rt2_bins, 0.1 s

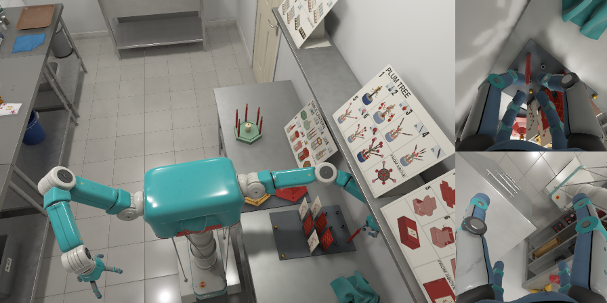R 293 -385 1284, 0 0 -100, 0 100 0, 126, tips 0 -73 123, 72 0 123, 0 72 123, -72 0 123. L 276 788 1115, 0 -1 -100, 98 -19 1, 27, tips 0 20 123, 19 0 123, 0 -20 123, -19 0 123. Base. Camera 652 29 2451, -58 12 -81, 20 98 0

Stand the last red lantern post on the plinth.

0 128 128 128 128 128 128 0 128 128 128 128 128 128 128 128 128 128 128 128 131 127 125 129 128 127 201 128 128 128 128 128 128 128 128 128 128 128 128 128 128 128
